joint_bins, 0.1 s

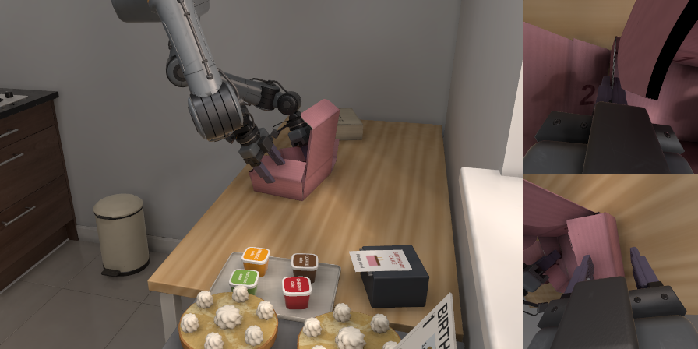R joints 24 21 -107 101 42 -65 97, 263 27 93, 51 19 -84, -38 -82 -42, 62. L joints -17 -3 13 92 -26 -52 -14, 382 243 34, 38 -18 -91, -42 -91 0, 5. Torso joints 694. Base. Camera 323 -1293 648, -7 92 -39, 100 6 -2

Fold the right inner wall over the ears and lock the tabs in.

129 119 125 117 134 126 126 134 128 128 128 128 128 128 128 0 128 128 128 128
